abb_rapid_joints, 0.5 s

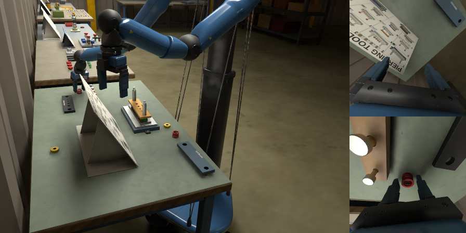R joints 67 29 46 -9 -63 35, 273 -737 27, -4 -25 -97, 99 -14 0, 45. L joints -21 49 67 0 -115 21, 639 -4 326, 0 0 -100, 0 100 0, 94. Torso joints 845. Base. Camera 1257 710 691, -73 -52 -44, -60 79 5
T_ROB_R: MoveAbsJ [66.5,29.1,46.2,-8.8,-63.0,34.6], vmax, fine, tool0;
T_ROB_R: g_MoveTo 44.9;
T_ROB_L: MoveAbsJ [-21.4,48.7,66.6,0.0,-115.2,21.4], vmax, fine, tool0;
T_ROB_L: g_MoveTo 94.0;
Set_torso [845.0];
Set_base [0.0,0.0,0.0];

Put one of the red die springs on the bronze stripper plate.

T_ROB_R: MoveAbsJ [66.5,29.7,44.2,-8.9,-61.4,34.9], vmax, fine, tool0;
T_ROB_R: g_MoveTo 4.9;
Set_base [0.0,0.1,0.0];
